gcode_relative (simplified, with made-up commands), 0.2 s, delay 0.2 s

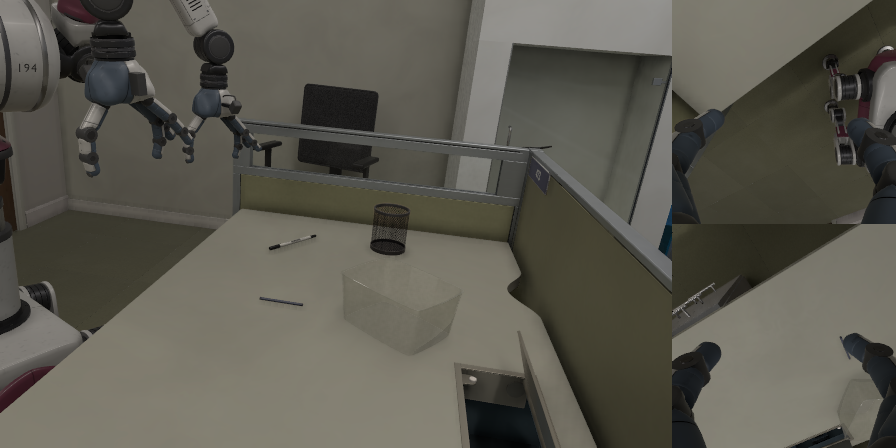R 546 65 256, -1 10 -100, -5 99 10, 96, tips 0 -60 145, 23 102 129, 0 54 146, -23 102 129. L 358 400 189, 0 1 -100, -23 -97 -1, 97, tips 0 60 145, 23 -102 130, 0 -54 147, -23 -102 130. Camera 1277 -394 446, -55 77 -32, 80 60 8

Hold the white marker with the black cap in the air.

T1 G91 G1 X-0.9 Y3.9 Z-4.2 A0.7 B0.1 C0.5 S67.7
T1 M100 (thumb) 0.0 4.8 0.1
T1 M100 (middle) 0.0 -7.2 -9.8
T2 G91 G1 X18.5 Y5.3 Z-7.4 A0.7 B0.0 C-10.0 S68.0
T2 M100 (thumb) 0.0 -5.2 -0.3
T2 M100 (middle) 0.0 7.6 -10.3
